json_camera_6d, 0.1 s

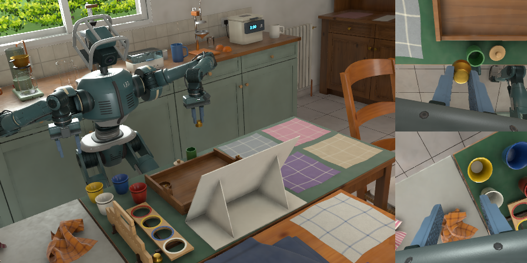R -483 78 1552, 9 91 41, 93 -23 30, 55. L 4 -51 1837, 9 91 41, -93 22 -29, 22. Base. Camera 901, -9 -91 -41
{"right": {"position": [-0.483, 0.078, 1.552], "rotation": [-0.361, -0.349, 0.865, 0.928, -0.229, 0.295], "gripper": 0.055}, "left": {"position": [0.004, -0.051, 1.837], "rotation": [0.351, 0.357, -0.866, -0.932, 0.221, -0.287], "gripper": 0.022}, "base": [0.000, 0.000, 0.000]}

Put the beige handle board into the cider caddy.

{"right": {"position": [-0.482, 0.078, 1.552], "rotation": [-0.363, -0.352, 0.863, 0.927, -0.227, 0.298], "gripper": 0.055}, "left": {"position": [0.004, -0.051, 1.837], "rotation": [0.351, 0.358, -0.865, -0.932, 0.221, -0.287], "gripper": 0.000}, "base": [0.053, 0.010, 0.049]}
